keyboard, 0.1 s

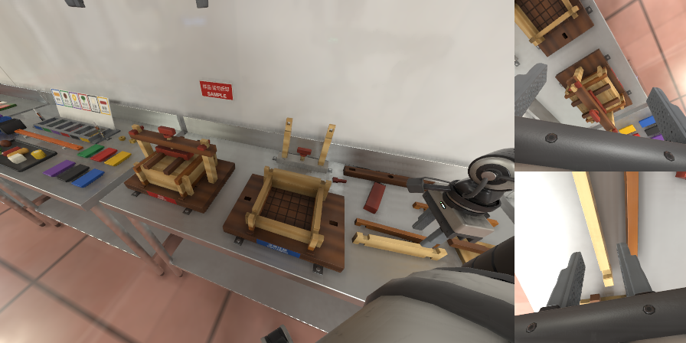R 403 400 219, 0 100 0, 23 0 97, 36. L -119 -15 260, 0 100 0, -91 0 -43, 110. Base. Head -25 42. Camera 489, 0 67 74, 100 0 0

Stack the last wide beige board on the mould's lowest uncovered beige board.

R> d1 f1 s1
